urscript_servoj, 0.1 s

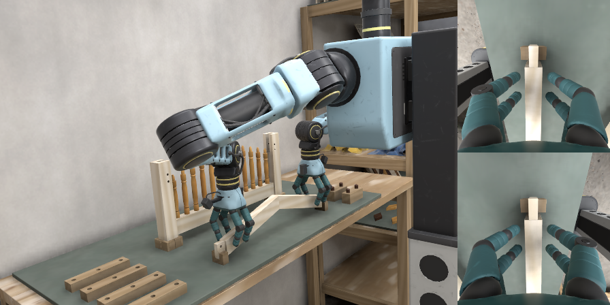R joints 63 52 -94 119 -117 76 70, 361 -167 64, 0 0 -100, -100 -1 0, 40, tips 19 -28 131, 19 28 131, -19 28 131, -19 -28 131. L joints 56 61 -86 121 -118 76 63, 359 213 64, 0 0 -100, 100 0 0, 40, tips 19 28 131, 19 -28 131, -19 -29 132, -19 28 131. Torso joints 749. Base. Camera -409 972 485, 69 -70 -18, -72 -69 -8
servoj([1.1039, 0.9109, -1.6486, 2.0779, -2.0502, 1.3291, 1.2246]) # right
rq_move(163) # right
set_thumb([0.019, -0.028, 0.131]) # right
set_index([0.019, 0.028, 0.131]) # right
set_middle([-0.019, 0.028, 0.131]) # right
set_ring([-0.019, -0.028, 0.131]) # right
servoj([0.9709, 1.0657, -1.5065, 2.1132, -2.0664, 1.3304, 1.1024]) # left
rq_move(163) # left
set_thumb([0.019, 0.028, 0.131]) # left
set_index([0.019, -0.028, 0.131]) # left
set_middle([-0.019, -0.029, 0.132]) # left
set_ring([-0.019, 0.028, 0.131]) # left
set_torso([0.749])
set_base([0.000, 0.000, 0.0000])

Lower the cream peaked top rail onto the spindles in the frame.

servoj([1.1039, 0.9099, -1.6485, 2.0759, -2.0499, 1.3287, 1.2236]) # right
rq_move(169) # right
set_thumb([0.019, -0.026, 0.131]) # right
set_index([0.019, 0.026, 0.131]) # right
set_middle([-0.019, 0.026, 0.131]) # right
set_ring([-0.019, -0.026, 0.131]) # right
servoj([0.9703, 1.0651, -1.5066, 2.1110, -2.0665, 1.3294, 1.1011]) # left
rq_move(170) # left
set_thumb([0.019, 0.026, 0.131]) # left
set_index([0.019, -0.025, 0.131]) # left
set_middle([-0.019, -0.026, 0.132]) # left
set_ring([-0.019, 0.025, 0.131]) # left
set_base([0.000, 0.000, 0.0002])
